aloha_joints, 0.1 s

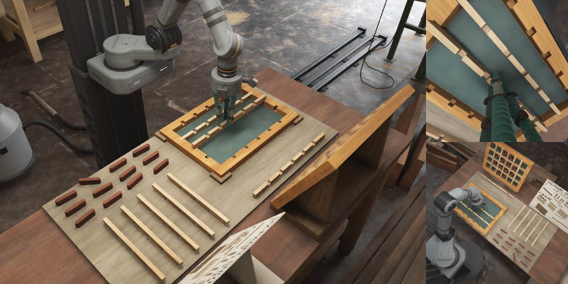R joints -41 41 22 121 -12 43 80, 486 101 63, 0 -1 -100, -100 0 0, 20. Torso joints 653. Base. Camera 1186 -688 963, -50 52 -69, 72 70 1
[-0.720, 0.717, 0.379, 2.117, -0.212, 0.747, 1.396, 0.16, 0.653, 0.000, 0.000, 0.000]

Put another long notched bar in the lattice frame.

[-0.723, 0.720, 0.393, 2.121, -0.209, 0.726, 1.405, 0.11, 0.653, 0.000, 0.000, 0.000]
